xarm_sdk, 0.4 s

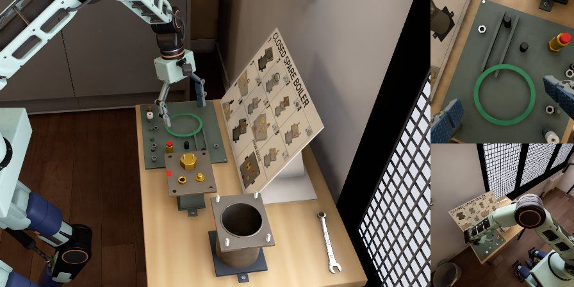R 485 307 841, 17 -20 -96, -76 -65 0, 123. Base. Camera 458 -718 1735, 8 71 -70, 100 -7 5
arm.set_servo_cartesian([485.5, 306.9, 841.2, 179.8, -15.3, -49.3])
arm.set_gripper_position(758)
base.move(0.0, 0.0, 0.0)

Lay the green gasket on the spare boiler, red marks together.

arm.set_servo_cartesian([484.8, 309.9, 836.6, 180.4, -19.5, -49.3])
